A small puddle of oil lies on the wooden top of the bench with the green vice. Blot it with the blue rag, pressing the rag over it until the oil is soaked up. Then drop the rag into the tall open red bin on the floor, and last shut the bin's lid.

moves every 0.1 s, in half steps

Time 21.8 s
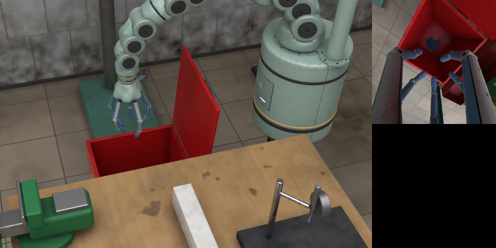C543 R464835608500600500500500400078t500440696i534489692m530541697r486520691l477492691e499718618

Rt500478498m512516500
Rt500478497m512516499
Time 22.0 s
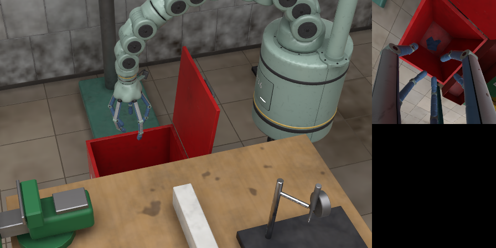C543 R464835608500600500500500400097t500425695i535489692m538552697r486520691l477492691e499718618

Rt500478495m512516497
Rt500478494m512516497
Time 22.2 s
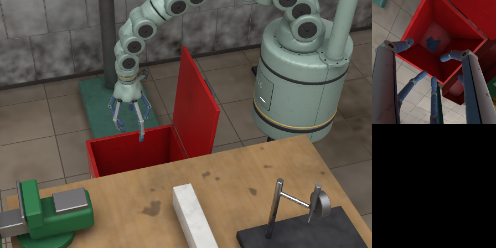C543 R464835608500600500500500400115t500411692i535489692m545562695r486520691l477492691e499718618

R504490502t500480494m512516496
R514466504t500486496m512516495
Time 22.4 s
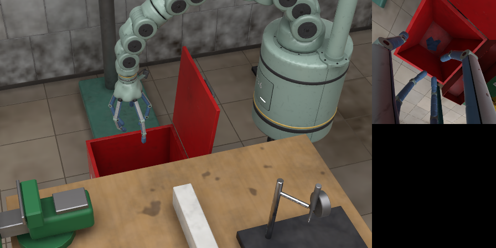C543 R465833609499600499500499400132t500397688i535489692m553573693r486520691l477492691e499717618

R524438506502500500500t500490497m512516494
R532414509t500492498m512516493
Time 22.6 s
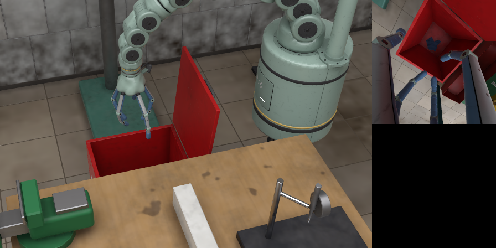C543 R467826610499600500500500400145t500391686i535489692m560583689r486520691l477492691e502710618

R538400511t500492498m511516492
R540396513t500492497m510513492
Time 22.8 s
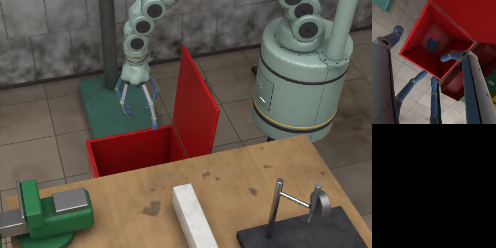C543 R471815611498600500500500400157t500386685i535489692m568593684r486520691l477492691e506700617

R542396513t500491496m507510494
R546398515t500491496m505507496
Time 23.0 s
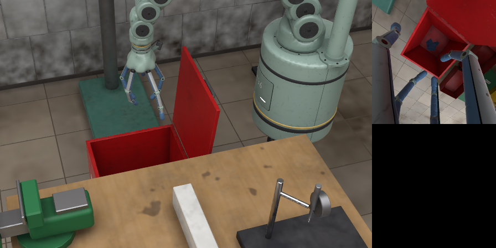C543 R476805612498600500500500400166t500380682i535489692m572599680r486520691l477492691e512690617

R550400515t500493497m504505497
R560408519t500493497m503505498
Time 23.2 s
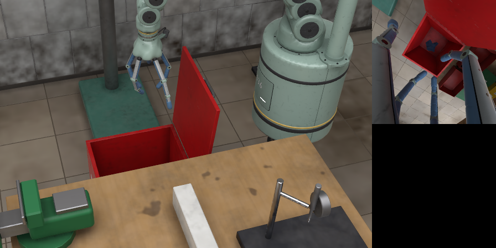C543 R481795614498600500500500400172t500375680i535489692m575603678r486520691l477492691e518681618

R574422523t500493496m502503498
R587440528t500492495
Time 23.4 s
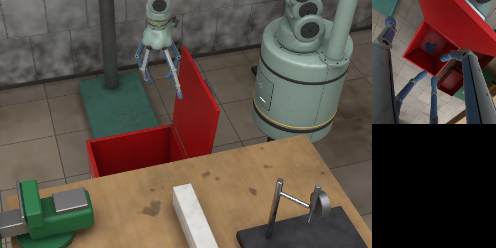C543 R489787616498600500500500400177t500370677i535489692m576605677r486520691l477492691e525672619

R597458532t500492495
R603478536t500494496
